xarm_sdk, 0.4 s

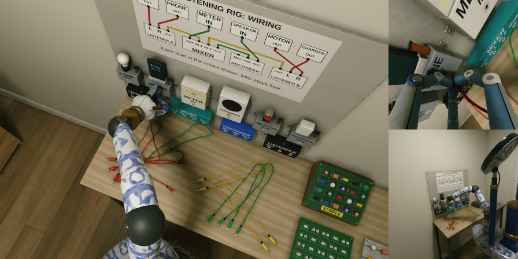R 667 219 240, 82 -6 -57, -57 4 -82, 7, tips 0 -9 130, 11 4 132, -12 6 132. Base. Camera 199 -103 1282, 35 13 -93, 38 -92 1
arm.set_servo_cartesian([666.8, 218.7, 239.7, -124.7, 0.1, -94.0])
arm.set_gripper_position(42)
arm.move_thumb(0.0, -9.0, 130.1)
arm.move_index(11.3, 4.1, 131.8)
arm.move_middle(-11.9, 6.2, 131.9)
base.move(0.0, 0.0, 0.0)

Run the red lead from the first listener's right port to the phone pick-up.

arm.set_servo_cartesian([669.1, 215.5, 240.0, -124.7, 0.2, -94.0])
arm.set_gripper_position(0)
arm.move_thumb(0.0, -8.1, 130.6)
arm.move_index(-3.6, -0.1, 120.8)
arm.move_middle(2.1, 1.2, 120.8)
